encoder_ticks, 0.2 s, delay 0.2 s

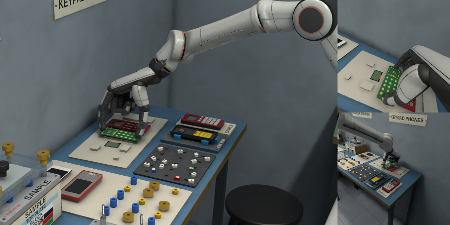R joints 9 36 81 31 42 -51, 802 13 35, -2 28 -96, 99 13 2, 60, tips 22 11 177, 21 123 178, 9 61 99, -14 57 89, -30 57 80. Torso joints 425. Base. Camera 42 1292 705, 40 -83 -38, -89 -45 5
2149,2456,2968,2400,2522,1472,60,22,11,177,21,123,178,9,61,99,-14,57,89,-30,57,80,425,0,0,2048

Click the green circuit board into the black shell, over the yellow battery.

2185,2363,3060,2410,2547,1430,45,22,19,177,22,115,178,9,61,92,-14,59,82,-30,58,75,425,0,0,2048
